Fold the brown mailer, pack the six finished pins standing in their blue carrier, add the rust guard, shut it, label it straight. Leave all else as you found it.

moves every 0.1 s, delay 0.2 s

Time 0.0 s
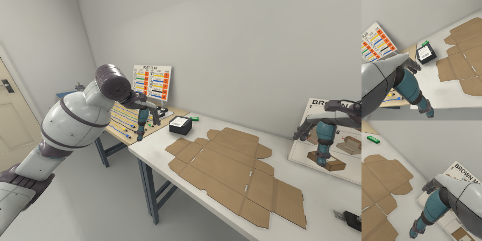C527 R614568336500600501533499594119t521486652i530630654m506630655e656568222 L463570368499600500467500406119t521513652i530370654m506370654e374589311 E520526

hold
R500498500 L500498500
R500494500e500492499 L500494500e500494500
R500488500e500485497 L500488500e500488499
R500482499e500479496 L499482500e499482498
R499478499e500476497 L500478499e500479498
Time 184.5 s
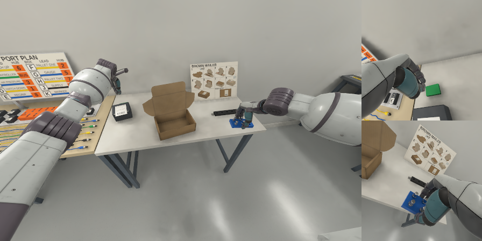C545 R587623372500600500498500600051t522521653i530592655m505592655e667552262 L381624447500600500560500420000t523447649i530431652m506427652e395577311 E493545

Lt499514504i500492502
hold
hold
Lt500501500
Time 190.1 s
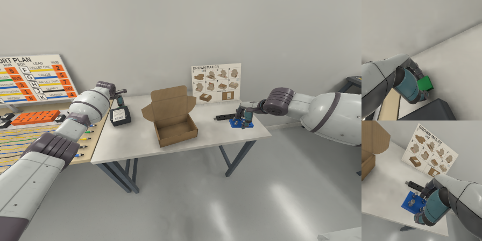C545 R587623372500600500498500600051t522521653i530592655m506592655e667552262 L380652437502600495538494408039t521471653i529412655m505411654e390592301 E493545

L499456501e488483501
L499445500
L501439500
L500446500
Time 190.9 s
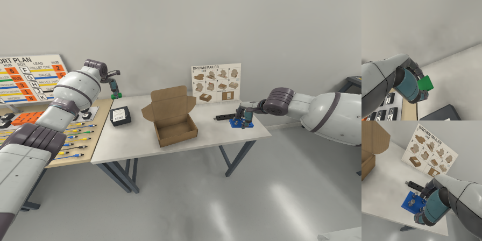C545 R587623372500600500498500600051t522521653i530592655m506592655e667552262 L380622437502600495538495408039t522471653i530412655m506412655e384582302 E493545

hold
hold
L500499500
L500500501
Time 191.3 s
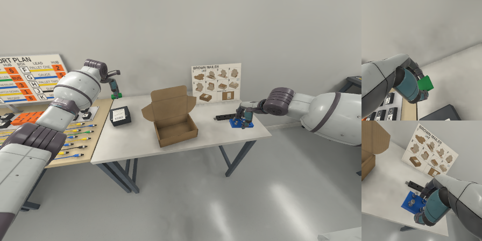C545 R587623372500600500498500600051t522521653i530592655m506592655e667552262 L380622437502600495538494408039t522471653i530412655m506412655e385581302 E493545

R500499500
hold
hold
hold
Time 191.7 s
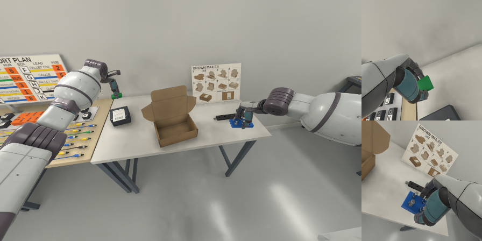C545 R587623372500600500498500600051t522521653i530592655m506592655e667552262 L380622438502600495538494408039t522471653i530412655m506412655e385581303 E493545

B494502499
B481505496
B465509493
B455511491
B455511491
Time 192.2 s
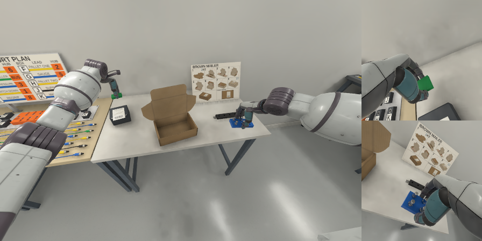C546 R587624371500600499498501600051t522521653i530592655m506592655e667552259 L380624437502600494538493408039t522471653i530412655m506412655e385581300 E493545

B466509493
B483505497
hold
hold
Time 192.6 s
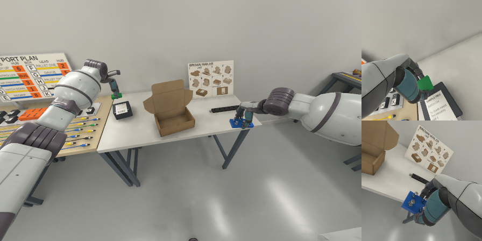C545 R587622373500600501498499600051t522521653i530592655m506592654e667553265 L380620439502600496538496408039t522471653i530412655m506412655e385582306 E493545

hold
hold
hold
hold
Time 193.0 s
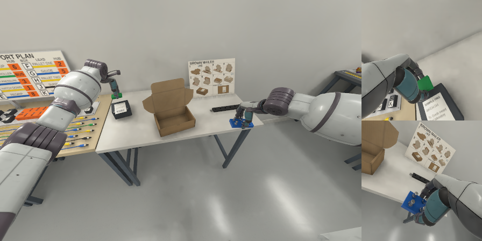C546 R587623371500600500498500600051t522521653i530592655m506592654e667552261 L380622437502600495538494408039t522471653i530412655m506412655e385581302 E493545

hold
hold
hold
hold
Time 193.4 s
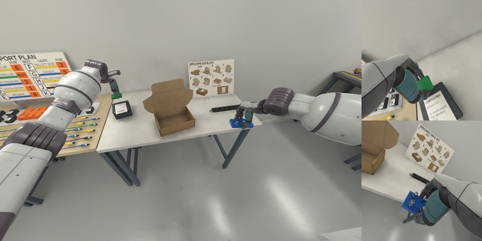C545 R587623371500600500498500600051t522521653i530592655m506592654e667552262 L380622438502600495538494408039t522471653i530412655m506412655e385581302 E493545

R489498502500492500500 L510498482501504500500
R478498507500484500500 L520500467501508500500
R472499511500480500500 L525502460501511500500
R472497512500480500500 L524500461501511500500
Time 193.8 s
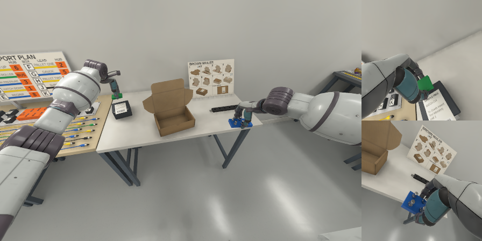C545 R582623373500600500487500599051t522521653i530592655m506592654e666554265 L384622432502600496533496406039t522471653i530412655m506412655e380586297 E493545

R473498511500479501500 L525499460500511500500
R474499510500479501500 L526499460500511499500e478511470
R474499510500480500500 L526498460500511499500e479508471
R473499510500480500500 L525499459500510499500e480507472
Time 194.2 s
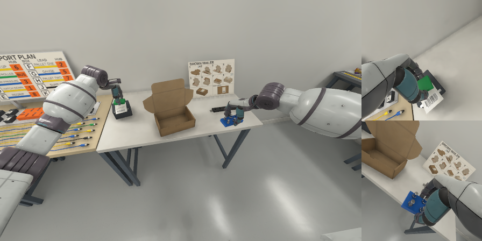C545 R572622377501600500459500591051t522521653i530592655m506592654e663557272 L394622416500600498518498402039t522471653i530412655m506412655e371593284 E493545

R472499510500480501500 L525501459500510499500
R473498511500480501500 L525500460500511499500
R473498511500480501500 L527499461500511499500
R473498511500480500500 L527499463500511499500
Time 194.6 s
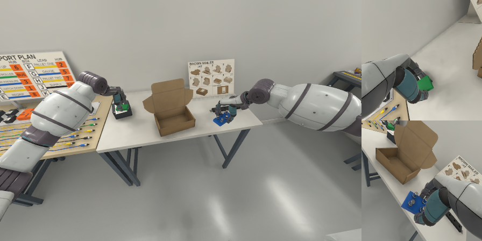C545 R560622382500600500434500575051t522521653i530592655m506592654e657561281 L405622400500600499504499400039t522471653i530412655m506412655e363596272 E493545

R473499510500480500500e482507526 L528501467500512499500
R473498510500480500500e481506526 L527500472500513500500
R473499510500480500500e479507526 L524500478499514500500
R472499510500480500500e477509527 L522501483499516499500
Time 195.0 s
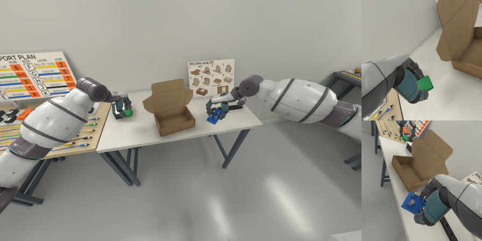C545 R549622386500600500415500553051t522521653i530592655m506592654e650564292 L416621387499600501487501401039t522471653i530412655m506412655e359598264 E493545

R472499509500480500500e476509527 L521501486499516499500
R471500507500480500500e474509527 L521501487500516499500
R466498507500480500500e470508529 L521499488500516499500
R461499506500480500500e465508531 L522500489500517499500
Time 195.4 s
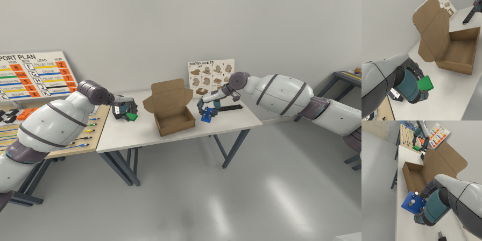C545 R538622389500600500404500527051t522521653i530592655m506592654e640568303 L425622380499600500466500406039t522471653i530412655m506412655e358598263 E493545

R457501505500480500500e462509531 L522502489499516499500
R456500504500480500500e460507531 L522501490499516499500
R456500503500480500500e458505530 L522501489500516500500
R456500502500480500500e457504529 L523501489500516500500
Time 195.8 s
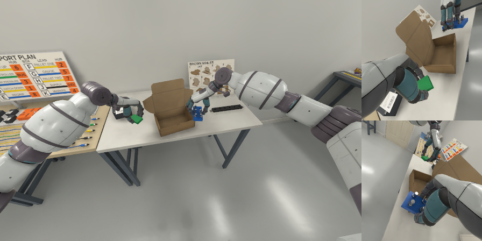C545 R521622392499600500400499498051t522521653i530592655m506592654e625572315 L434622376500600500445500416039t522471653i530412655m506412655e359598264 E493545

R456500502500480500500e455503527 L522500489500516499500
R459501501500481499500 L521501490499515499500
R473499501500488499500 L513500494500510499500
hold
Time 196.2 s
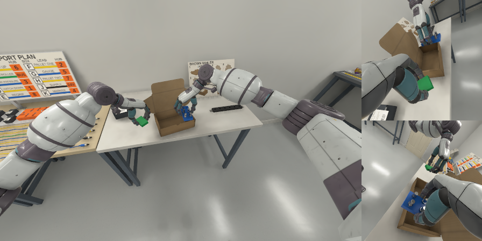C545 R503622392499600500405499470051t522521653i530592655m506592654e606573326 L443623371500600500428500431039t522471653i530412655m506412655e361599267 E493545

hold
hold
hold
hold
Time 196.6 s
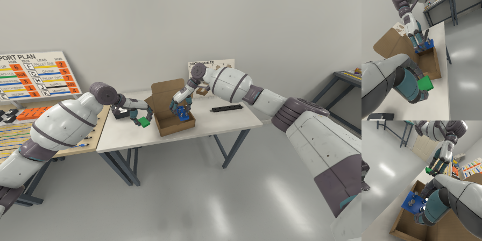C545 R501622392500600500406500466051t522521653i530592655m506592654e603573328 L445623371500600500425501433039t522471653i530412655m506412655e361599267 E493545

R499501501
L499501500
hold
R501499500
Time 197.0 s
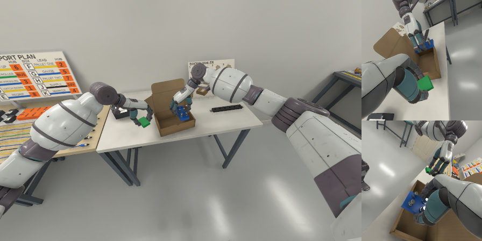C545 R501623392500600500406500466051t522521653i530592655m506592654e603573328 L445623371500600500425501433039t522471653i530412655m506412655e361599267 E493545

L500499500
hold
R505499502500504500500 L499502501499498501500
R516499506500511500500 L496505501499496501500t501474493m500509497
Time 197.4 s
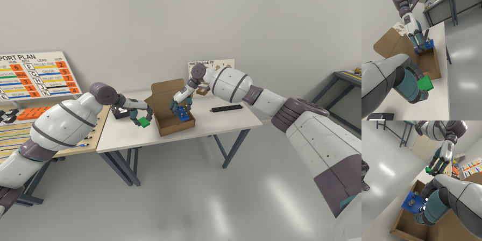C545 R501623393500600500406500466051t522521653i530592655m506592654e603573328 L444623371500600500425501433039t522471653i530412655m506412655e361599267 E493545

R525498509500517501500 L494507502499494501500
R528498510500519501500t500519497 L493508502500493501500
R528498510501519500500e528495485 L494509502500493501500
R527498511501519500500e527493486 L493509502499493501500
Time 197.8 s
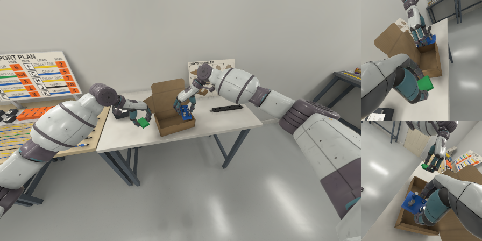C545 R509623396500600500401500486051t522521653i530592655m506592654e611574323 L442625372499600499431499428039t522471653i530412655m506412655e361599266 E493545

R527498510500519500500e525494485 L493509503499493500500
R527499510500519501500e524496485 L493509503499493501500
R527499509500519501500e523495484 L493508503500493501500
R528502508500519500500 L493509502500493501500
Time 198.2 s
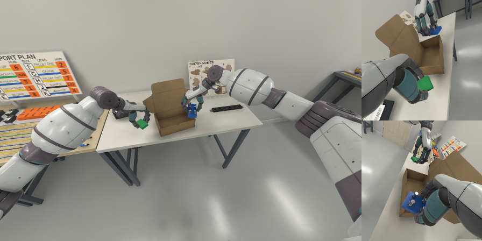C545 R520622400500600500401500514051t522521653i530592655m506592654e622571317 L439629373499600498438497421039t522471653i530412655m506412655e361600265 E493545

R526501506501519500500 L493508502500493501500
R524504504501519500500 L494510501499493501500
R521504503500519500500 L495510502499493501500
R520504503500519500500 L496509502499493501500
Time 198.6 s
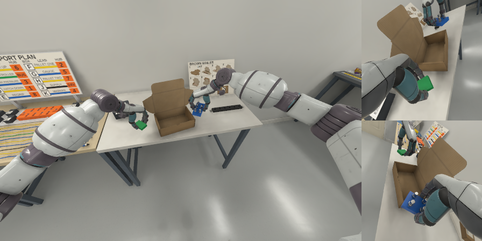C545 R529624403500600500407500537051t522521653i530592655m506592654e628570313 L437633374498600497445496416039t522471653i530412655m506412655e361601263 E493545

R518504502500519500500 L496510502500495501500
R518505500501519500500 L496512501
R517505500501519500500e514495488 L497513501
R517506499500519500500e513496488 L498513500500500500500
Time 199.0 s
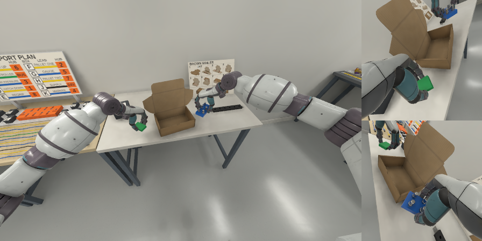C545 R539626404500600500423500564051t522521653i530592655m506592654e636569306 L435638375497600496453495412039t522471653i530412655m506412655e361603262 E493545

R518507499500519500500e511498489 L499513500
R518507499500519500500e510500489 L500513500
R517508499500519500500e508501490 L500513500
R516508499500519500500e506502492 L500513500
